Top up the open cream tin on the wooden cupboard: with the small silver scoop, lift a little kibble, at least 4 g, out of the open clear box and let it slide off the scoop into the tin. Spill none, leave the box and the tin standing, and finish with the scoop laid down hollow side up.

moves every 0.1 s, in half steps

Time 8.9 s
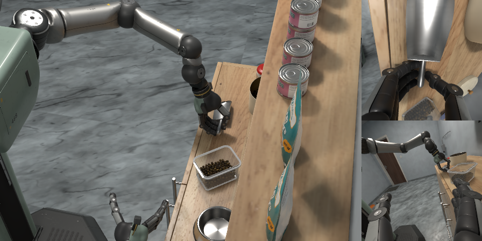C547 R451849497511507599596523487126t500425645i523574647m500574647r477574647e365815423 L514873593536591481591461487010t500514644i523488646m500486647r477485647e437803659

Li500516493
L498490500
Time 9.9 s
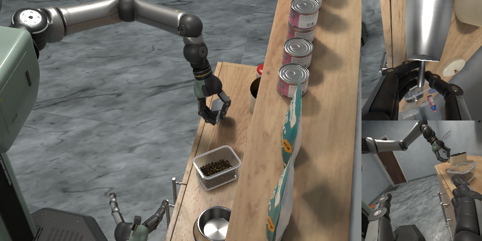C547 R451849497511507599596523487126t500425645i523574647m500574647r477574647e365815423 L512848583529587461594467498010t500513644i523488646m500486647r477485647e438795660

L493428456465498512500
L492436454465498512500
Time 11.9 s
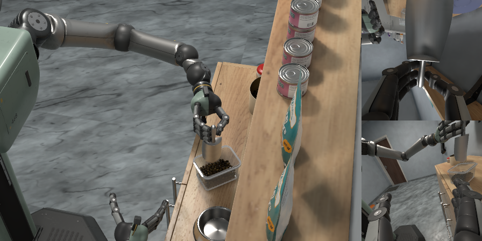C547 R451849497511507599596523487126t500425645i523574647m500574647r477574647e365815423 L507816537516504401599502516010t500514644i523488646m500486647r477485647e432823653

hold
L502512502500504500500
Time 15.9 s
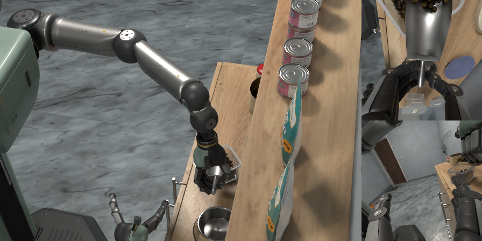C547 R451849497511507599596523487126t500425645i523574647m500574647r477574647e365815423 L507847512512597479598485488010t500514644i523488646m500487647r477486646e447773582

L476520512523520496500e476490449
L475516514525518496500e476494449
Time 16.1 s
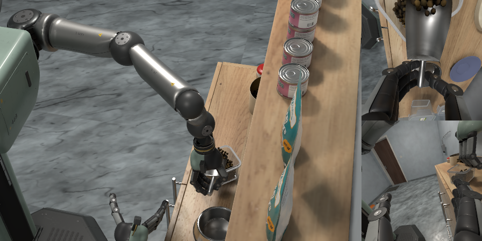C547 R451849497511507599596523487126t500425645i523574647m500574647r477574647e365816423 L504849513512598487597485479010t500514644i523488646m500487647r477486646e445771578

L479510517525516494500e476490453
L481506517526516492500e477488459
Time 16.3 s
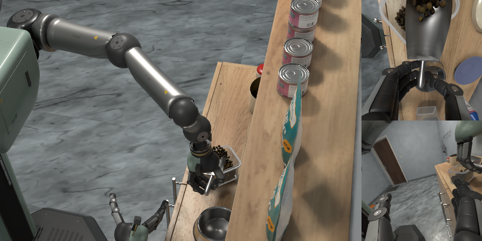C547 R451849496511507599596523487126t500425645i523574647m500574647r477574647e365815423 L503850515514599495595485472010t500514644i523488646m500487647r477486646e443770573

L482506519526516490500e476488461
L484504524526516490500e478492464
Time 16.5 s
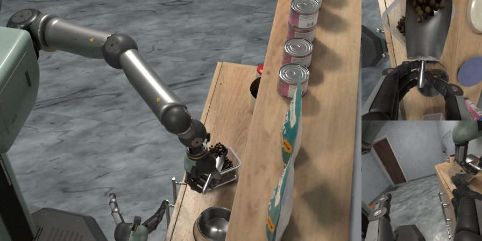C547 R451849496511507599596523487126t500425645i523574647m500574647r477574647e365815423 L502851516517599501593484466010t500514644i523488646m500487647r477486646e441768570

L483504526526514492500e479498468
L488504522521510494500
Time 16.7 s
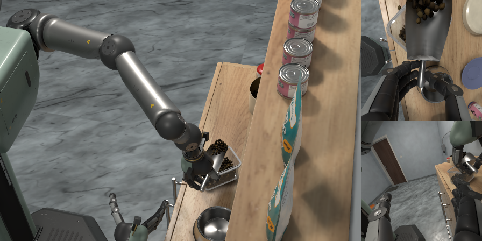C547 R451849497511507599596523487126t500425645i523574647m500574647r477574647e365815423 L500851519520597510590485460010t500514644i523488646m500487647r477486646e439767568

L489504516515508495500
L492500511509506497500
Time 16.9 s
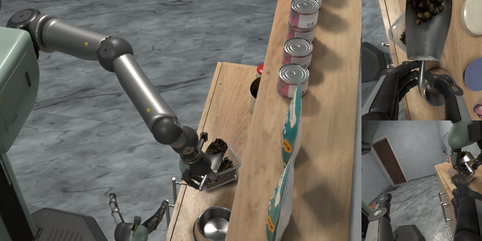C547 R451849496511507599596523487126t500425645i523574647m500574647r477574647e365816423 L499852520523596515588486456010t500514644i523488646m500487647r477486646e438767566

hold
hold
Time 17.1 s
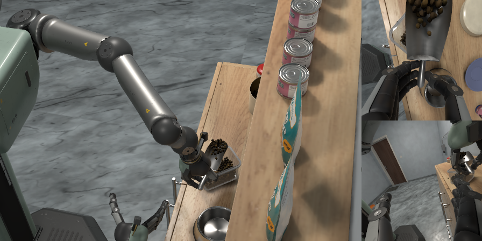C547 R451849497511507599596523487126t500425645i523574647m500574647r477574647e365815423 L499852521523596516588487455010t500514644i523488646m500487647r477486646e438767566

hold
Lt500474487i500518492r500521490
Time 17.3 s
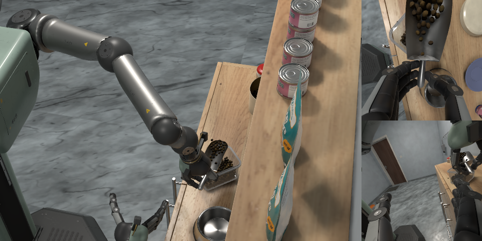C547 R451849497511507599596523487126t500425645i523574647m500574647r477574647e365815423 L499852521523596516588487455010t500514644i523488646m500487647r477486646e438767566

hold
L495498505
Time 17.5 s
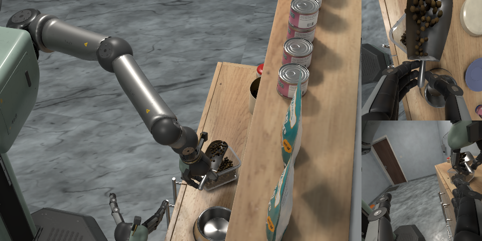C547 R451849497511507599596523487126t500425645i523574647m500574647r477574647e365815423 L499852520523596516588487455010t500514644i523489646m500487647r477486646e438767566

L495500507
hold
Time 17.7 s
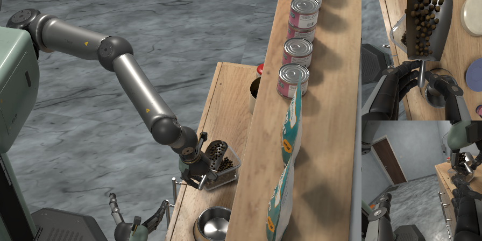C547 R451849497511507599596523487126t500425645i523574647m500574647r477574647e365815423 L499852521523596516588487455010t500514644i523489646m500487647r477486646e438766566

hold
hold
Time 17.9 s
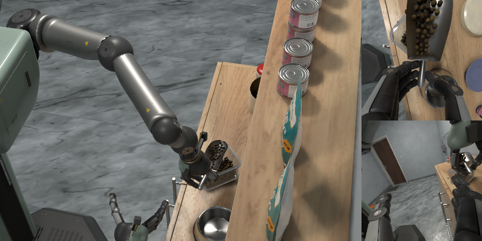C547 R451849497511507599596523487126t500425645i523574647m500574647r477574647e365815423 L499852521523596516588487455010t500514644i523489646m500487647r477486646e438766566

hold
hold
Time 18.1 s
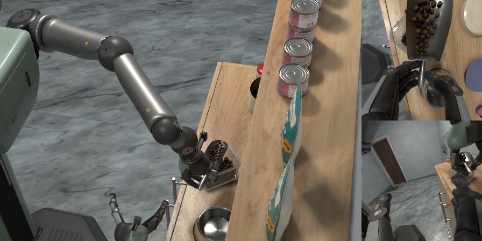C547 R451849496511507599596523487126t500425645i523574647m500574647r477574647e365815423 L499852521523596516588487455010t500514644i523489646m500487647r477486646e438766566

hold
hold
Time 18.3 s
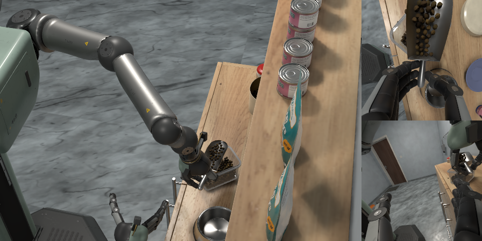C547 R451849497511507599596523487126t500425645i523574647m500574647r477574647e365815423 L499852521523596516588487455010t500514644i523489646m500487647r477486646e438766566

hold
hold
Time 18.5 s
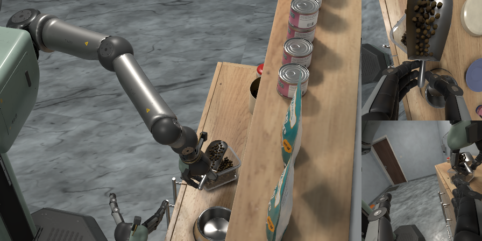C547 R451849497511507599596523487126t500425645i523574647m500574647r477574647e365815423 L499852521523596516588487455010t500514644i523489646m500487647r477486646e438766566

hold
L509488520498498500500
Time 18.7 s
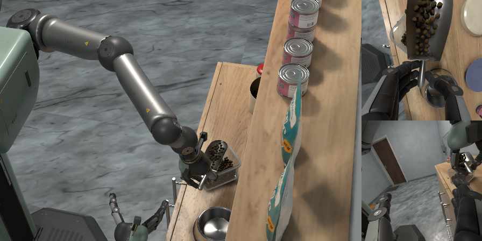C547 R451849496511507599596523487126t500425645i523574647m500574647r477574647e365815423 L499852521523596516588487455010t500514644i523489646m500487647r477486646e438766566

L521480540496496501500
L538478561491494503500
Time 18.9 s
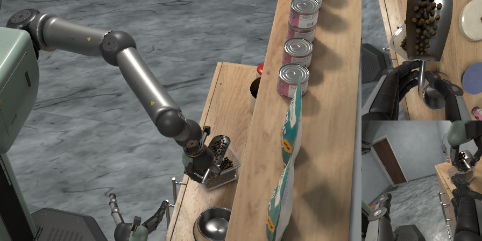C547 R451849496511507599596523487126t500425645i523574647m500574647r477574647e365815423 L503849526522597514589486457010t500514644i523489646m500487647r477486646e440765570

L548482575487492506500
L555482583481490507500
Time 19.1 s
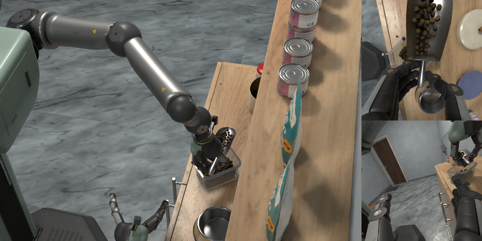C547 R451849497511507599596523487126t500425645i523574647m500574647r477574647e365816423 L509848534519598509591486461010t500514644i523489646m500487647r477486646e444763578

L557484583476490508500
L559486583474488508500
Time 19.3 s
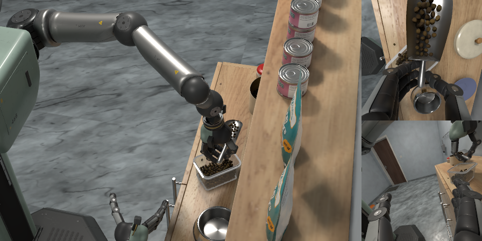C547 R451849497511507599596523487126t500425645i523574647m500574647r477574647e365815423 L515846543516599501593485466010t500514644i523489646m500487647r477486646e447762588

L561488582475488506500
L564490586477486504500
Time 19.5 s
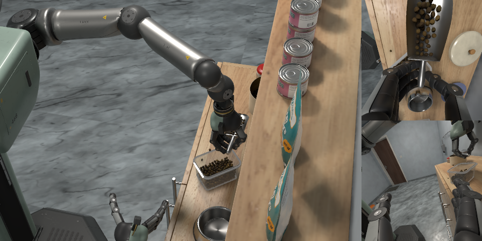C547 R451849497511507599596523487126t500425645i523574647m500574647r477574647e365815423 L522845551514599492595484472010t500514644i523489646m500487647r477486646e450763597

L562492584479484502500
L566488587482482499500
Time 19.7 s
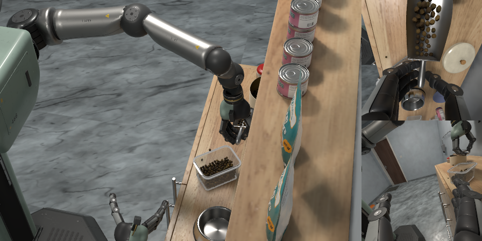C547 R451849497511507599596523487126t500425645i523574647m500574647r477574647e365815423 L528845558514598487596484478010t500514644i523489646m500487647r477486646e451765602

L565486582484482497500
L563484580483482495500
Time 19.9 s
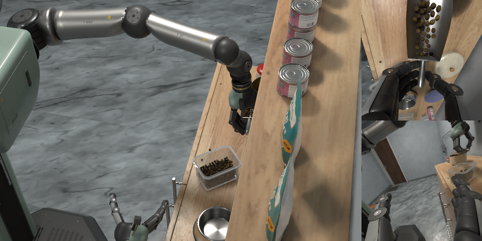C547 R451849497511507599596523487126t500425645i523574647m500574647r477574647e365815423 L537843569516597481597482487010t500514644i523489646m500487647r477486646e451767603

L562480578481482495500
L547480565483484495500
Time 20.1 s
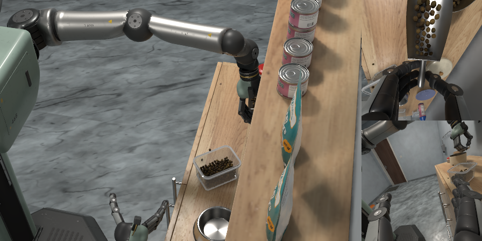C547 R451849497511507599596523487126t500425645i523574647m500574647r477574647e365815423 L544841577519595475598479495010t500514644i523489646m500487647r477486646e452771603

L531482546487488496500
L512490524492494497500
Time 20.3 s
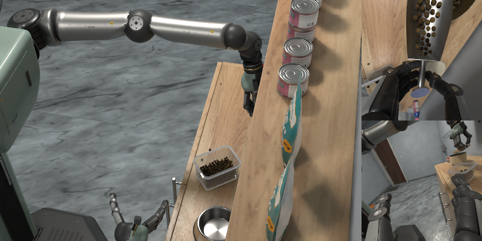C547 R451849497511507599596523487126t500425645i523574647m500574647r477574647e365815423 L547840580521594472598478499010t500514644i523489646m500487647r477486646e452772604

L500496510
hold
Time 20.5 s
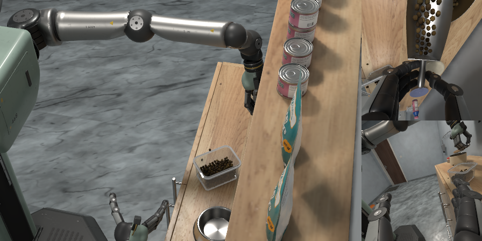C547 R451849497511507599596523487126t500425645i523574647m500574647r477574647e365815423 L548839581522593471597477500010t500514644i523489646m500487647r477486646e452773604

hold
hold
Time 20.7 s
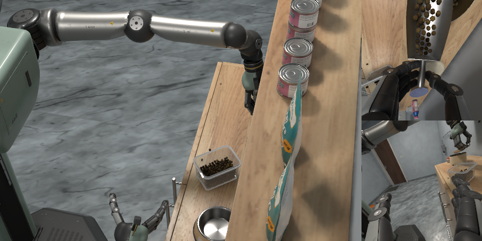C547 R451849497511507599596523487126t500425645i523574647m500574647r477574647e365815423 L548839581522593471597477500010t500514644i523489646m500487647r477486646e452773604

hold
L492498501
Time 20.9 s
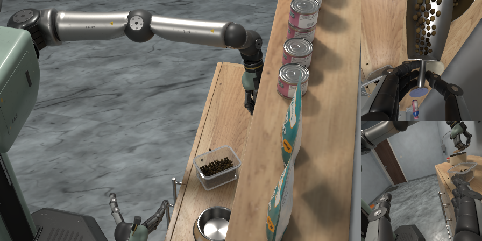C547 R451849497511507599596523487126t500425645i523574647m500574647r477574647e365815423 L548839581522593471597477500010t500514644i523489646m500487647r477486646e452773604

hold
hold
L493500503
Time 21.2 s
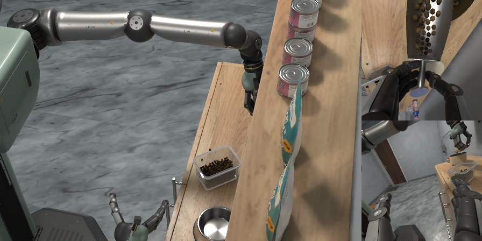C547 R451849497511507599596523487126t500425645i523574647m500574647r477574647e365815423 L548839581522593471597477500010t500514644i523489646m500487647r477486646e452773604

hold
hold
